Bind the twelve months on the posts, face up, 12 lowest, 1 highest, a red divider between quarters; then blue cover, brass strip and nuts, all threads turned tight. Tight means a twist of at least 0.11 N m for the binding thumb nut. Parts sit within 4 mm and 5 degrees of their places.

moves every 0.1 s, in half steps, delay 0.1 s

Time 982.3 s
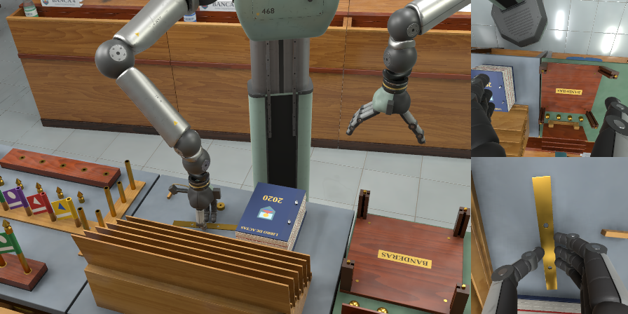C539 R459792533500600500517500599014t500483645i523515646m500514646r477514647e414663555 L588720533496600502594504466126t500593634i523410636m500409636r477409636e651623565

Rt500505500i500496500m500495500r500495500
Rt500505500i500496500m500500501r500499500
R498502501t500505500i500495500m500501500r500501500
Rt500505500i500501500
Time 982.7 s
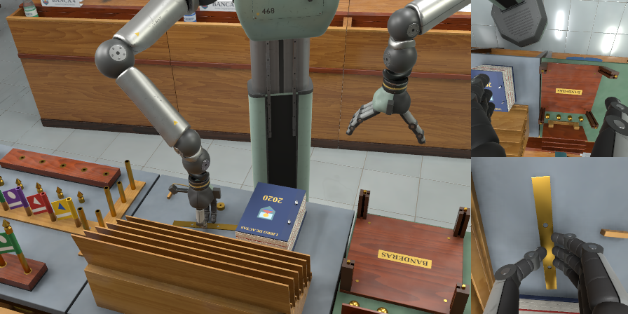C539 R459792533500600500517500599007t500487645i523511647m500512647r477511647e414663555 L588720533496600502594504466126t500593634i523410636m500409636r477409636e651623565

R498502501t500502500
Rt500504498i500497499m500496499r500496499
R499502503t500507496i500494498m500493498r500493498
Rt500511494i500491497m500491497r500491497
hold
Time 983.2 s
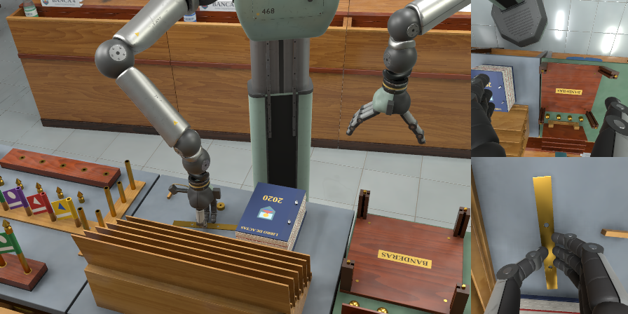C539 R459791533500600500517500599005t500489645i523511646m500511646r477511647e414663555 L588720533496600502594504466126t500593634i523410636m500409636r477409636e651623565

hold
R499492503
R499486503
R501480502
R501472502
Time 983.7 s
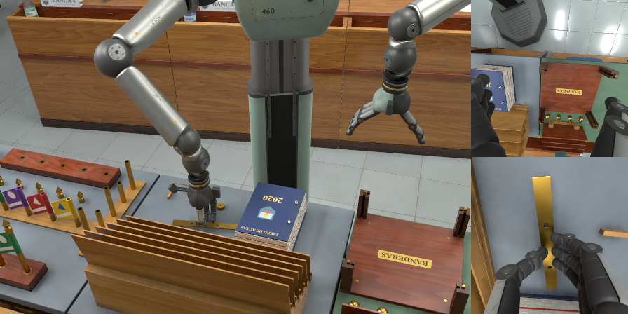C539 R459790533500600500517500599005t500488645i523510646m500510646r477510647e413662556 L588720533497600502594504466126t500593634i523410636m500409636r477409636e651623565

R501444502
R501416502500498500500
R512400497500490500500
R525398493500480500500e500446489
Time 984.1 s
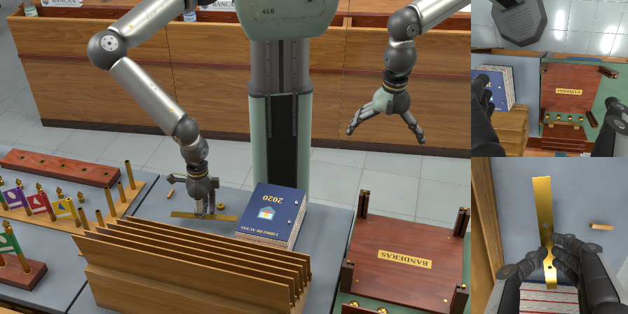C539 R459776533500600500516500599005t500488645i523510646m500510646r477510647e409654558 L588720533497600502594504466126t500593634i523410636m500409636r477409636e651623565

R541422489501468502500
R554450484501460502500
R561478480501458502500
R563490480500456500500
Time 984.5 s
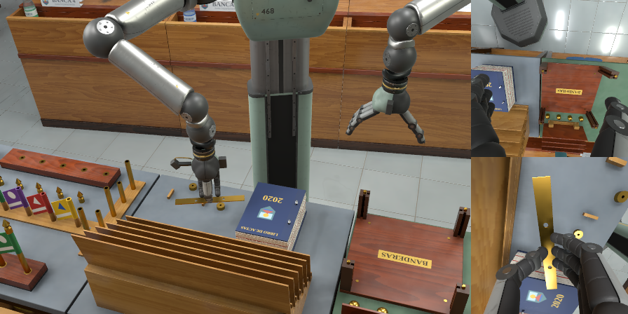C539 R467763530500600500495500600005t500488645i523510646m500510646r477510647e412648553 L588720533497600502594504466126t500593634i523410636m500409636r477409636e651623565

R561498480500456500500
R560498483500456500500
R560498483500458500500
R562498482498456501500e563494464
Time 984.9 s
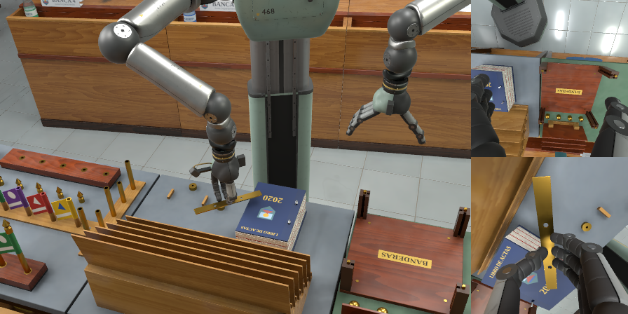C539 R481762525500600500463500593005t500488645i523510646m500510646r477510647e424647545 L588720533497600502594504466126t500593634i523410636m500409636r477409636e651623565

R559498481498456501500
R561498480500458500500
R561496480499458498500
R559496481499456498500
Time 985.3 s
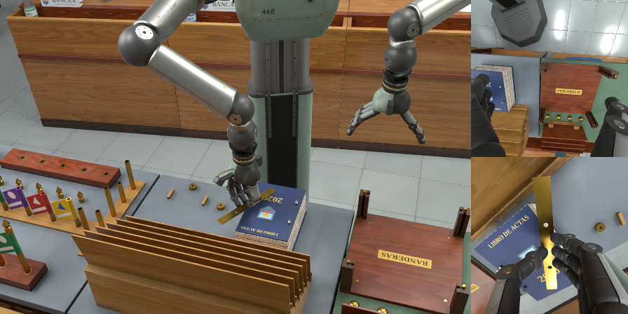C539 R494762520500600500435500576005t500488645i523510646m500510646r477510647e437647538 L588720533497600502594504466126t500593634i523410636m500409636r477409636e651623565

R559496481498456501500
R559498481498458501500
R556498483500460500500
R547500487500466500500
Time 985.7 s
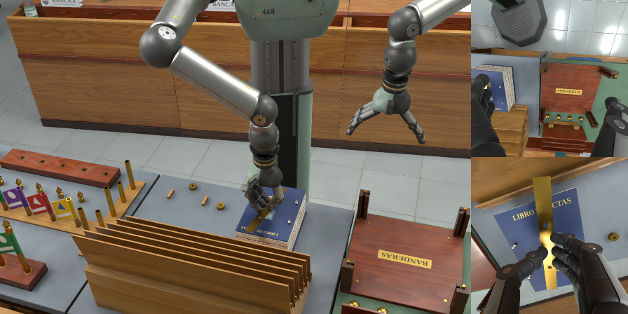C539 R507762515500600500414500551005t500488645i523510646m500510646r477510647e450646533 L588720533497600502594504466126t500593634i523410636m500409636r477409636e651623565

R533502490500476500500
R516504496499486498500
R504504500
R499504503
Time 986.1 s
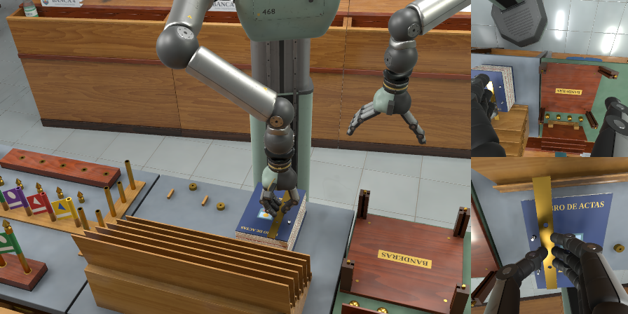C539 R515763512501600500406500533005t500488645i523510646m500510646r477510647e459646532 L589720533496600502594504466126t500593634i523410636m500409636r477409636e651623565

hold
R498500501
R498500501
hold
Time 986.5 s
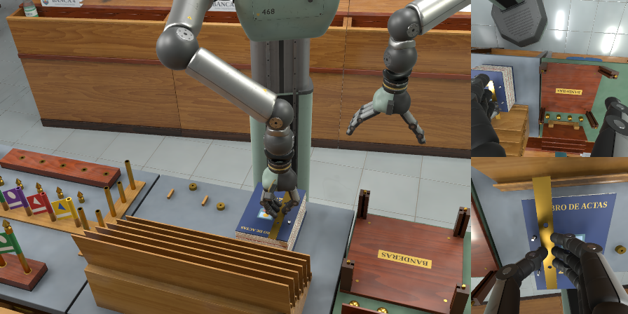C539 R515763513501600500406501533005t500488645i523510646m500510646r477510647e459647532 L588720533496600502594504466126t500593634i523410636m500409636r477409636e651623565

hold
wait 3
R496496502
hold
hold
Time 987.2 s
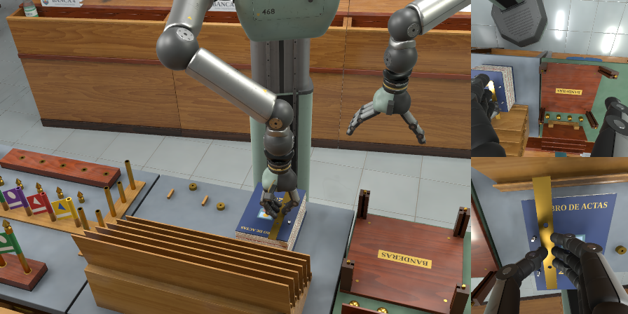C539 R515763512501600500406501533005t500488645i523510646m500510646r477510647e458647532 L588720533496600502594504466126t500593634i523410636m500409636r477409636e651623565

hold
R502498504501500502500
R507500506
R516500513
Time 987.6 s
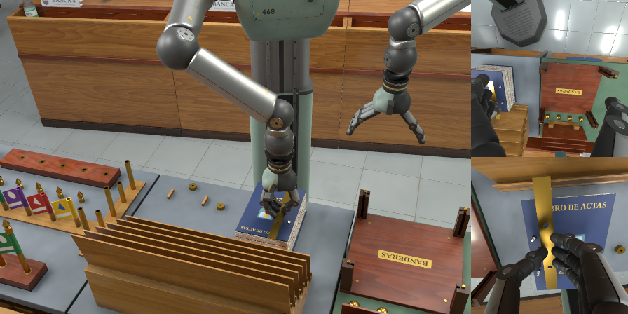C539 R516763513500600500406500533005t500488645i523510646m500510646r477510647e459647532 L588720533496600502594504466126t500593634i523410636m500409636r477409636e651623565

R525500518
R530500520502500499500
R529500516502502499500
R520500511
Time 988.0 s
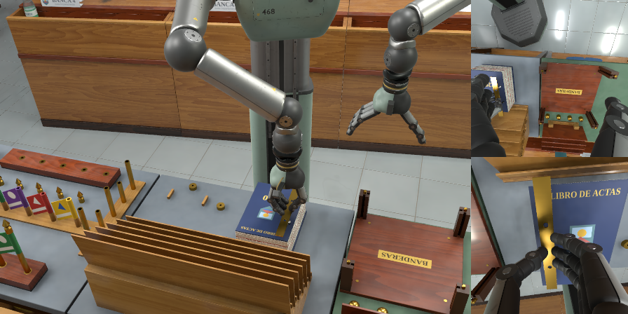C539 R521764516500600501406500534005t500488645i523510646m500510646r477510647e463648532 L588720533496600502594504466126t500593634i523410636m500409636r477409636e651623565

R510498509
R502498506
hold
hold
R499500503
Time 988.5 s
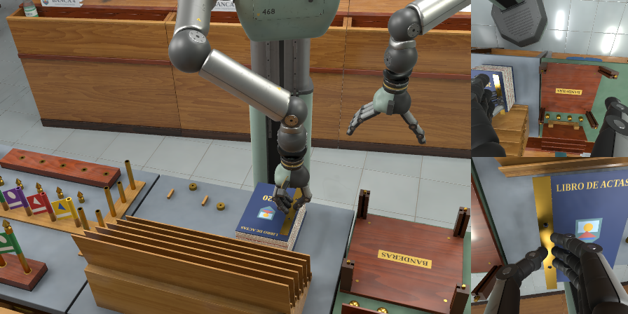C539 R524764517500600501406500534005t500488645i523510646m500510646r477510647e465649532 L588720533496600502594504466126t500593634i523410636m500409636r477409636e651623565

R499504503
R498506501e511500500
R498508501
R498508501
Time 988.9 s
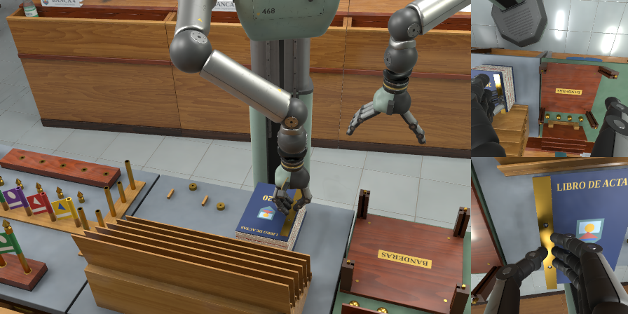C539 R524766517500600501406500534005t500488645i523510646m500510646r477510647e467649532 L588720533496600502594504466126t500593634i523410636m500409636r477409636e651623565

R497510503
R496508502
R496510502
R499508503
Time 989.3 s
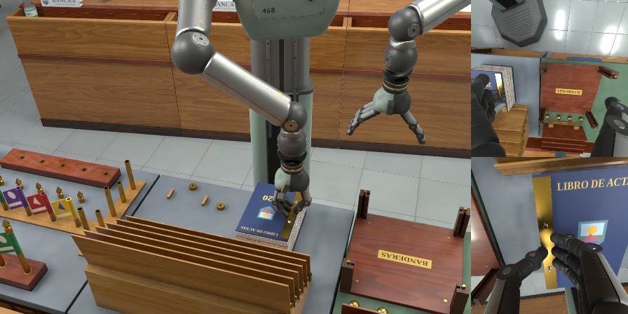C539 R524768517500600501406500534005t500488645i523510646m500510646r477510647e467650532 L588720533496600502594504466126t500593634i523410636m500409636r477409636e651623565

hold
R499498503
hold
hold
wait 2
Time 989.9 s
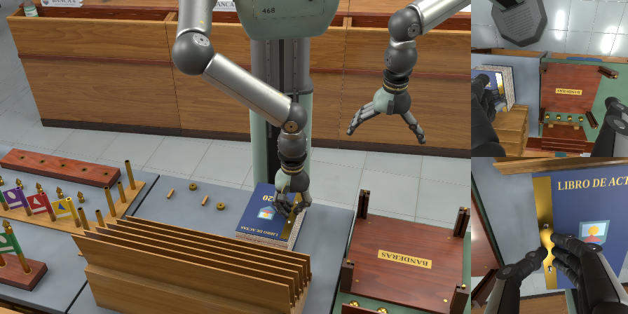C539 R524768517500600501406500534005t500488645i523510646m500510646r477510647e467651532 L588720533496600502594504466126t500593634i523410636m500409636r477409636e651623565

hold
Rt500511495i500495498m500495498r500495498
Rt500502498i500502499m500502499r500502499
Rt500489500i500511500m500511500r500511500
Rt500483500i500515500m500515500
Rt500483501i500515501m500514501r500515501
Rr500510500
Ri500504500
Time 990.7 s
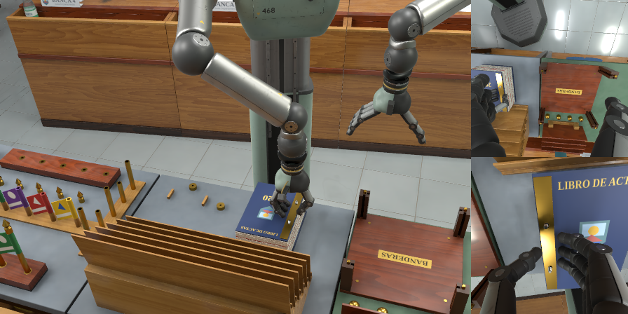C539 R524768517500600501406500534029t500477645i523523646m500523646r477521647e467651532 L588720533496600502594504466126t500593634i523410636m500409636r477409636e651623565

Rm500502500
R498488501
R496462502
R497446503
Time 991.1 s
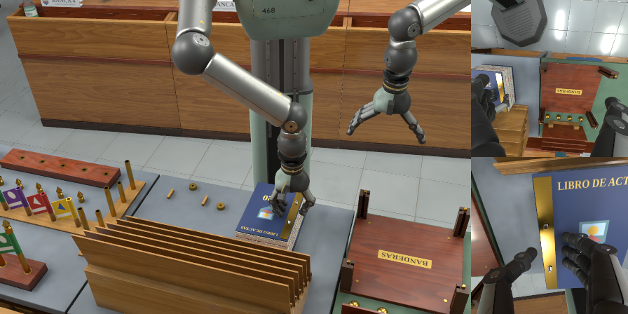C539 R524768517500600501406500534038t500471645i523527646m500527647r477527646e467650532 L588720533496600502594504466126t500593634i523410636m500409636r477409636e651623565

R495452504
R487470510500508500500
R467486520500522500500
R441496536500540500500
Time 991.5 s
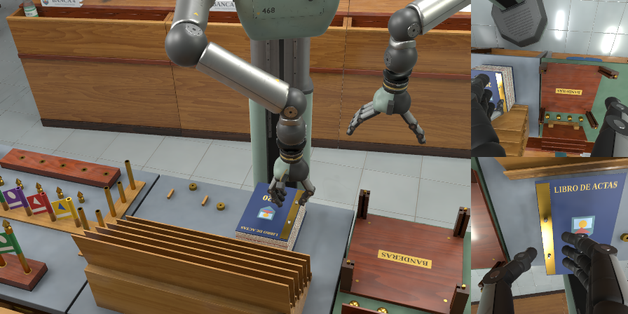C539 R523758517501600501407500536038t500471645i523527646m500527647r477527646e463644531 L588720533496600502594504466126t500593634i523410636m500409636r477409636e651623565

R414500552500558500500
R397500566500570500500
R389502571500576500500
R388512569500578500500e386512544
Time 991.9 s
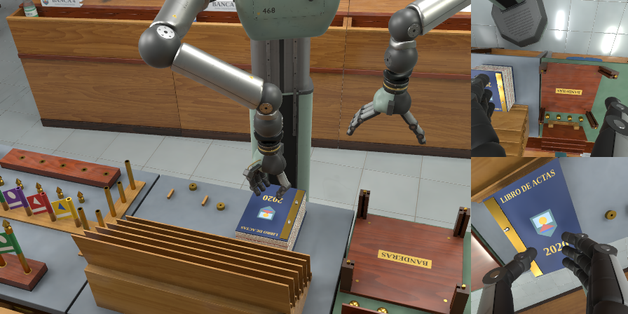C539 R506758527500600501428500570038t500471645i523527646m500527647r477527646e445646535 L588720533496600502594504466126t500593634i523410636m500409636r477409636e651623565

R390534569502576499500
R397560566500574500500
R410584558500566500500
R425596549500554500500
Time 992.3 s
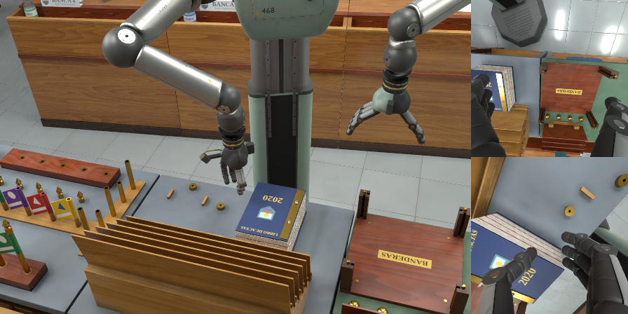C539 R483765542500600500477500597038t500471645i523527646m500527647r477527646e422652546 L588720533496600502594504466126t500593634i523410636m500409636r477409636e651623565

R449594533500536500500e474550535
R473576518499520498500e496538517
R491546508500508500500e506524504
R499520503
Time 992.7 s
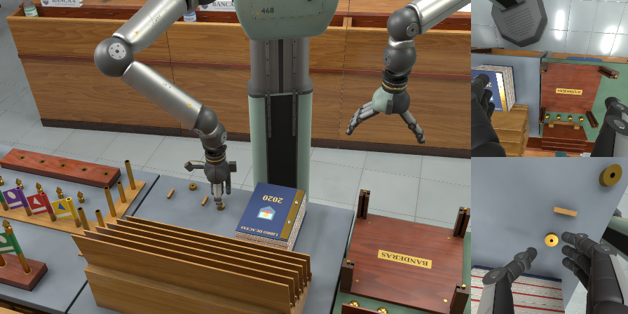C539 R470786550500600500507500600038t500471645i523527646m500527647r477527646e415664555 L588720533497600502594504466126t500593634i523410636m500409636r477409636e651623565

hold
hold
R501498502
hold
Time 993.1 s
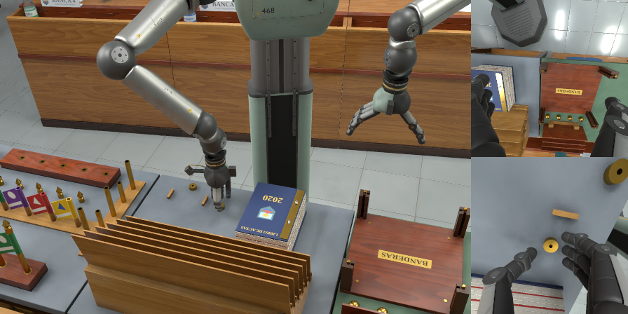C539 R470787550500600500507500600038t500471645i523527646m500527647r477527646e415664555 L588720533496600502594504466126t500593634i523410636m500409636r477409636e651623565

hold
hold
R503498501
hold
hold
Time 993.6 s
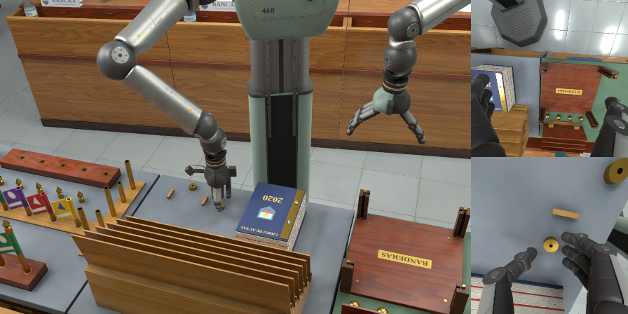C539 R471787550500600500507500600038t500471645i523527646m500527647r477527646e415664555 L588720533496600502594504466126t500593634i523410636m500409636r477409636e651623565

hold
R499500503
R500502504
R498504505
R496506506
R496508506
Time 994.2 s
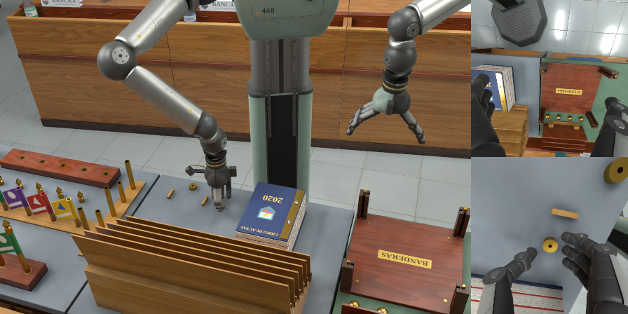C539 R471788551500600500507500600038t500471645i523527646m500527647r477527646e415665555 L588720533496600502594504466126t500593634i523410636m500409636r477409636e651623565

R498510505497500499500
R501510502
R501510502
R501510502
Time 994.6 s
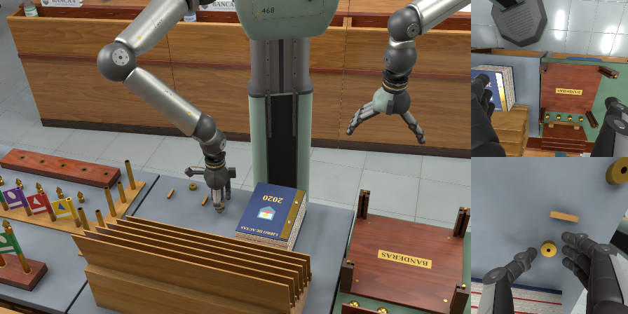C539 R470790551500600499507501600038t500471645i523527646m500527647r477527646e415666556 L588720533496600502594504466126t500593634i523410636m500409636r477409636e651623565

R501510502
R501508502
R500498500
Ri500501501
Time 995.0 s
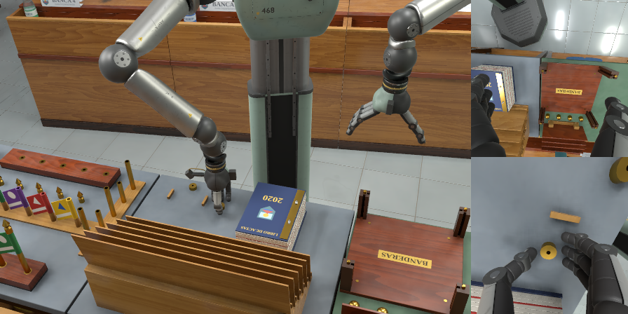C539 R470792551500600500507500600038t500471645i523526646m500526646r477527646e416667556 L588720533496600502594504466126t500593634i523410636m500409636r477409636e651623565

hold
hold
hold
hold
Rt500502500i500498500m500498500r500498500
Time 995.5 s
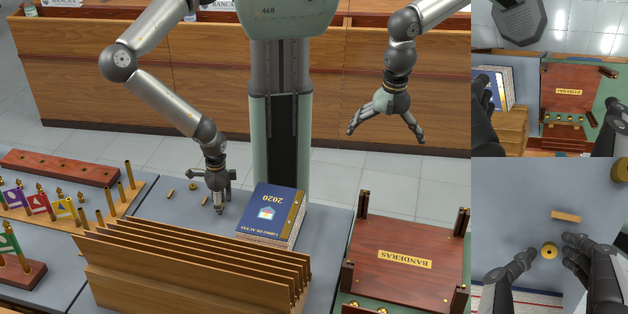C539 R470792551500600499507501600038t500471645i523527647m500527647r477527646e416667556 L588720533496600502594504466126t500593634i523410636m500409636r477409636e651623565

Rt500506500i500494500m500494500r500495500
Rt500509500i500491500m500491500r500491500
Rt500511500i500489500m500490500r500489500
Rt500505499i500497500m500498500r500498500
Rt500513495i500494498m500494498r500494498
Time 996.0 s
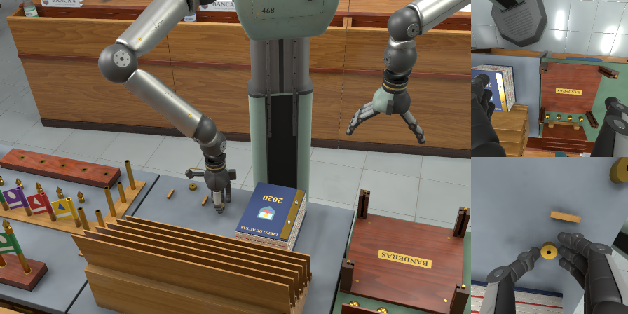C539 R470792551500600499507501600024t500478645i523520647m500519647r477520646e416667556 L588720533496600502594504466126t500593634i523410636m500409636r477409636e651623565

Rt500521490i500491496m500489495r500491496
Rt500523489i500489496m500485495r500489496
R499496503t500520491i500490497m500481494r500491497
R500488504t500516493m500477492
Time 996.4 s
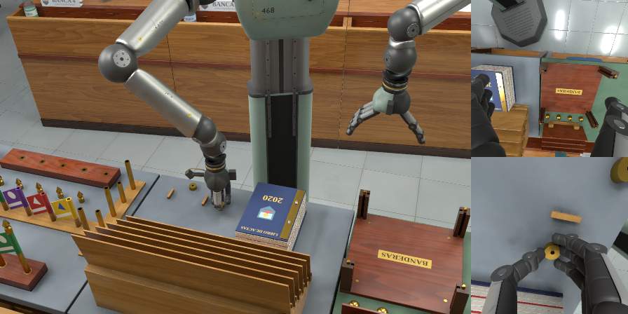C539 R470792551500600499507501600018t500487642i523511644m500523647r477511643e416667556 L588720533496600502594504466126t500593634i523410636m500409636r477409636e651623565

R501472502t500512495m500474491
R500440500t500510496i500499500m500479493r500499500
R503412497500494500500t500508498i500501501m500480494r500501501
R514396487501476502500t500506499i500503502m500481495r500502502
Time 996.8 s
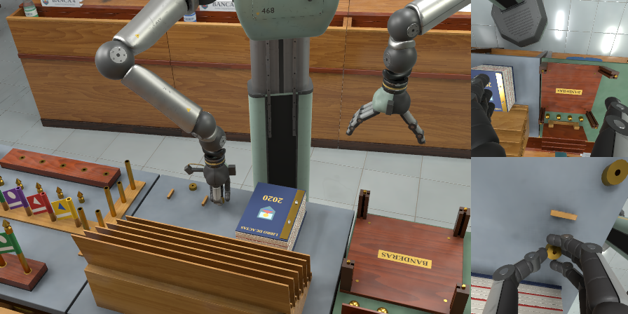C539 R470785551500600499507501600018t500489642i523505642m500524648r477506642e413663556 L588720533497600502594504466126t500593634i523410636m500409636r477409636e651623565

R527396476501454502500t500505499m500482495e513436470
R543414462501432502500t500504499i500503502m500483495r500502502e536442456
R553438451499416503500t500503499i500504501m500486495r500503501e552452449
R559468449499410503500t500501499i500504501m500488496r500504501
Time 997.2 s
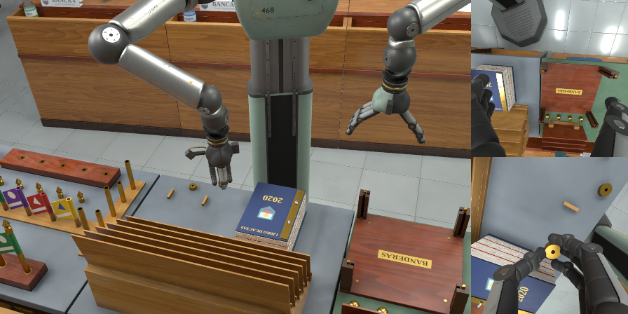C539 R476764545501600500475501597019t500486644i523508644m500523648r477508644e415651551 L588720533497600502594504466126t500593634i523410636m500409636r477409636e651623565

R560488446500408500500t500501500i500505501m500489497r500505501
R560498448500406500500m500491497
R559498449498406501500i500502501m500488497r500502501
R558498447498406501500t500506498i500499500r500499500e576478463
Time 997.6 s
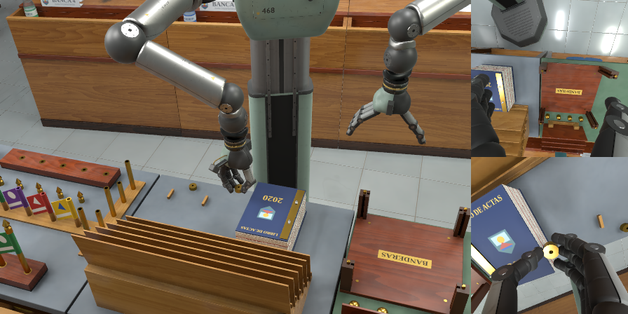C539 R491760532501600500414500552020t500482645i523513645m500520647r477513645e432645540 L588720533497600502594504466126t500593634i523410636m500409636r477409636e651623565

R558498447498408501500i500499500r500499500
R560498446498406501500m500491497
R559498449501408502500t500506498
R558498447500408500500t500505498i500501500m500492497r500501500e575496483 Le497500497
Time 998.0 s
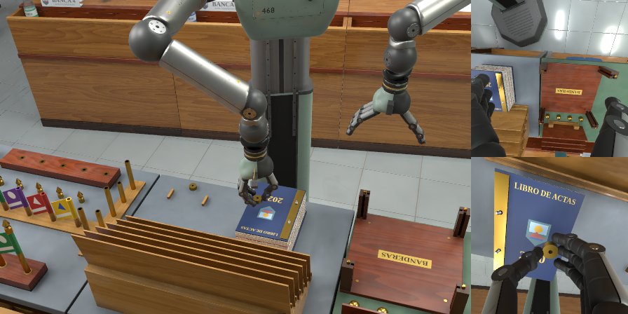C539 R503760520500600500401500485020t500482645i523512645m500519647r477513645e449641533 L588720533496600502594504466126t500593634i523410636m500409636r477409636e651623565

R557498450498410501500e571504487
R546500461498424501500t500504498
R533502471500444500500m500490497
R517504484500470500500t500506498i500499500r500499500
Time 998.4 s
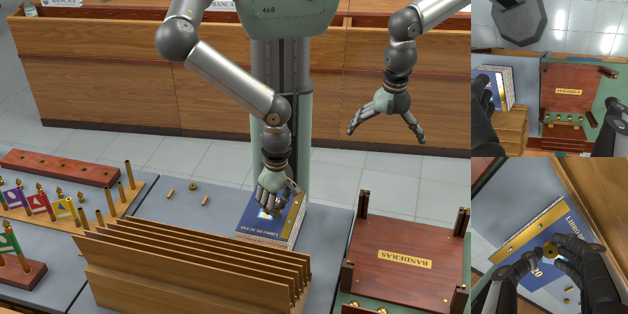C539 R514760510500600501424500435020t500482645i523513645m500519647r477513645e460641532 L588720533496600502594504466126t500593634i523410636m500409636r477409636e651622565

R504504494499488498500t500509498i500498500m500489497r500498500
R498504501t500510496i500497499m500488496r500497499
R496502502t500509497
Rt500507498i500499500m500490497r500499500
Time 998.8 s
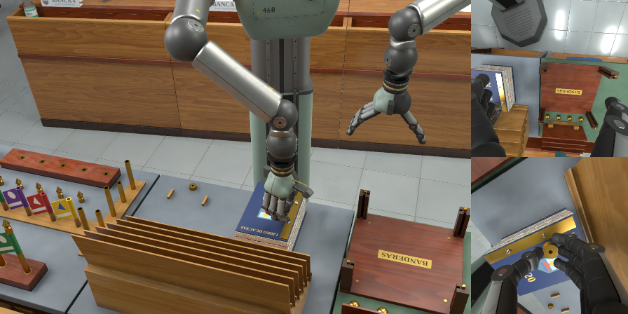C539 R517762508500600501434501425020t500483645i523512645m500520647r477512645e464641531 L588720533496600502594504466126t500593634i523410636m500409636r477409636e651622565

R497500503t500505499i500501501r500501501
hold
Rt500504498i500502500m500491497r500502500
Rt500503499i500502500m500492498r500502500
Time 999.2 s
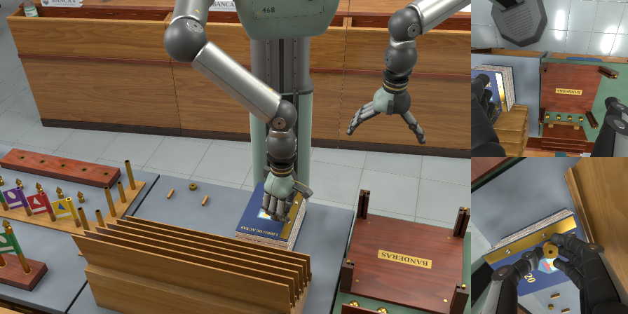C539 R516762508500600501434501425020t500482645i523511646m500520647r477512646e464642531 L588720533496600502594504466126t500593634i523410636m500409636r477409636e651622565

Rm500493498
Rm500492498
Rt500506498m500491497
R496498502i500499500r500499500
hold
Rm500491497
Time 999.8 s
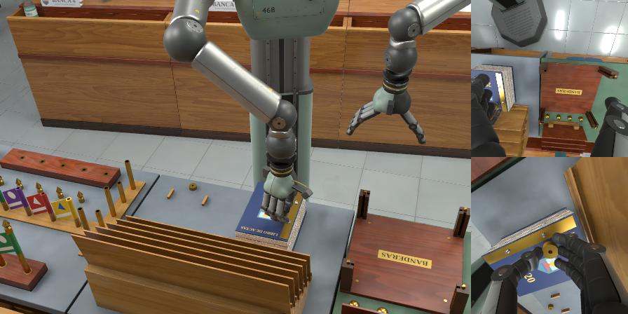C539 R516762508501600501434501425020t500482645i523512646m500519647r477513646e464641531 L588720533496600502594504466126t500593634i523410636m500409636r477409636e651622565

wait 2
R501500502498498501500
R507502501498494501500t500505498i500501500m500492497r500501500
R515504500500488500500
R522508500500484500500
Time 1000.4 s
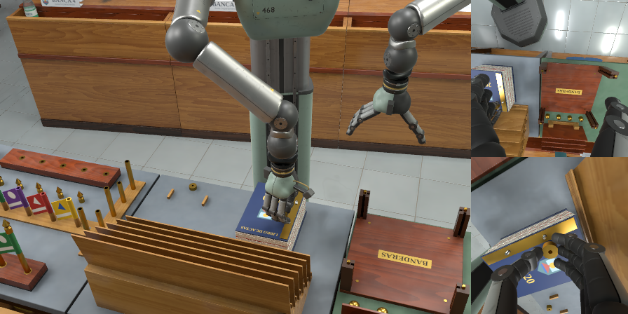C539 R517763508500600500436500423020t500482645i523513646m500519647r477513646e465642531 L588720533496600502594504466126t500593634i523410636m500409636r477409636e651622565

R518506501500486500500t500506498m500491497
R512504502498490501500t500507498i500499500m500490497r500499500
Rt500508498i500498500m500489497r500498500
hold
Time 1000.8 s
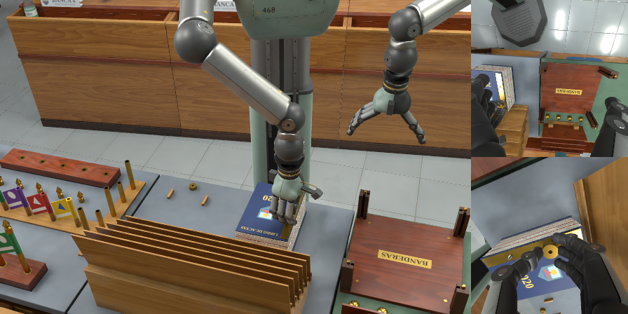C539 R521764507500600500444500417020t500482645i523513646m500519647r477513646e469643531 L589720533496600502594504466126t500593634i523410636m500409636r477409636e651622565

hold
Rt500506498m500491497
Rt500503499i500502501m500492498r500502501
R498500501t500502499m500493498
R499504503i500503500r500503500
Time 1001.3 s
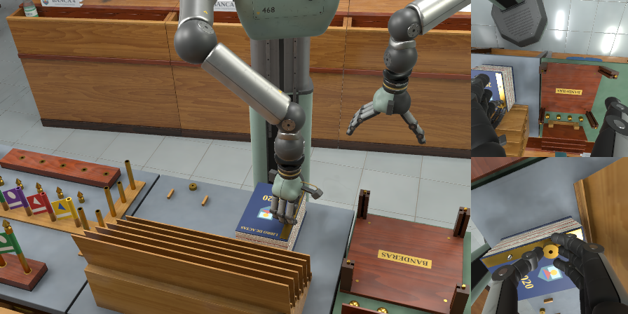C539 R521764507500600500444499417020t500482645i523512646m500520648r477512646e470643531 L588720533496600502594504466126t500593634i523410636m500409636r477409636e651622565

R499506503t500502499i500502500m500494498r500502500
R499508503
R496508502t500504499m500492498
R497506503t500507498i500498500m500491498r500498500
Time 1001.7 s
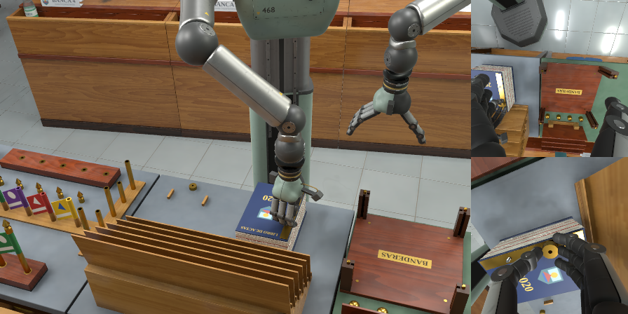C539 R521766507500600500444499417021t500481645i523514646m500520647r477515646e470644531 L588720533496600502594504466126t500593634i523410636m500409636r477409636e651622565

R499498503t500508497i500498499m500491497r500498499
hold
Rm500490497
Rt500507498
R496498502
hold
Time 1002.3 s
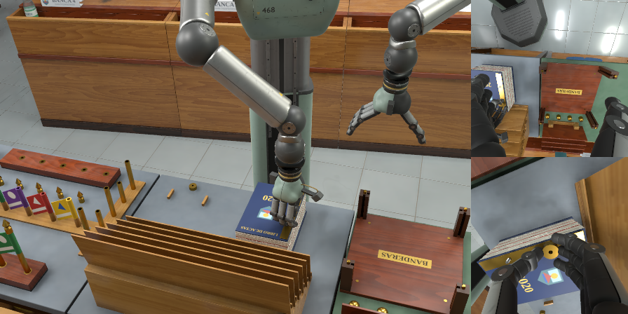C539 R521766507500600500444499417020t500482645i523512645m500519647r477512645e470644531 L588720533496600502594504466126t500593634i523410636m500409636r477409636e651622565

hold
R499498503502528499500
R498498501501572497500t500506498m500491498
R498498501501602497500
R498498501502608499500
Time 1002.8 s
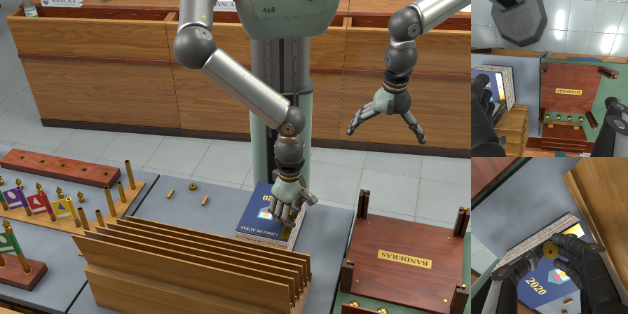C539 R521766507500600500419500441020t500482645i523512645m500519648r477512645e468646531 L589720533496600502594504466126t500593634i523410636m500409636r477409636e651622565

R498498501500610500500t500505498m500492497
R500498500500610500500
R500498500499612498500i500501501r500501501
R498498501499610498500
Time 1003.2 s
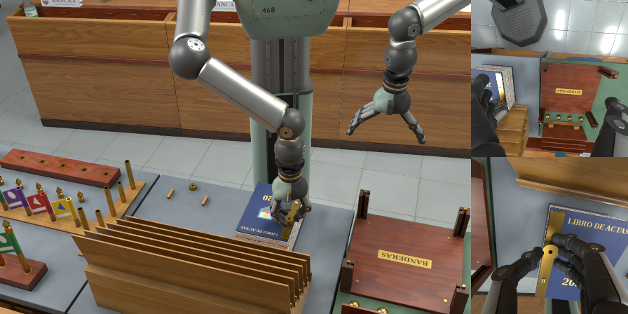C539 R521766507500600501402500520020t500482645i523512645m500520648r477512645e465654533 L588720533496600502594504466126t500593634i523410636m500409636r477409636e651622565

R498498501500610500500t500506498m500490497
R498498501502610499500i500499500r500499500
R498496501499610498500m500491497
R498496501499612498500m500492498
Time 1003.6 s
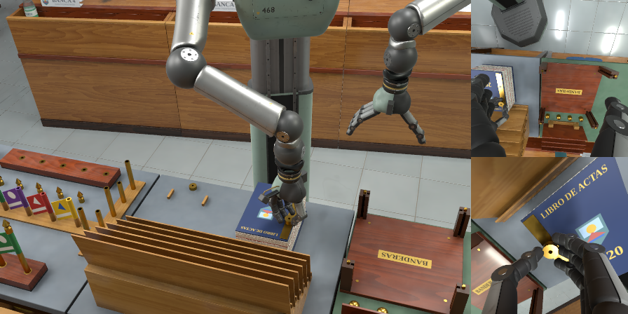C539 R521766507500600501457500590020t500482645i523512646m500520647r477513646e461663535 L588720533496600502594504466126t500593634i523410636m500409636r477409636e651622565

R498496501500610500500t500505499i500501500r500501500
R499498503502610499500t500504499e504516505
R499498503500610500500e503502501
R499498503499610498500t500503499m500493498e503494497
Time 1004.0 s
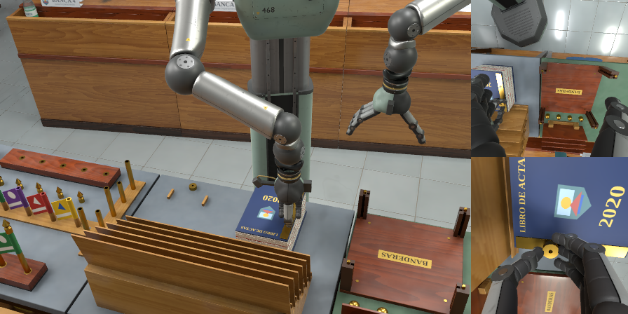C539 R520767507500600501527499596020t500482645i523513646m500520648r477513646e461666536 L588720533496600502594504466126t500593634i523410636m500409636r477409636e651622565

R499498503499610498500i500501500r500501500e502500499
R499498503502612499500e503500501
R499498503502612499500e503508503
R499498503502612499500m500492497e503502501
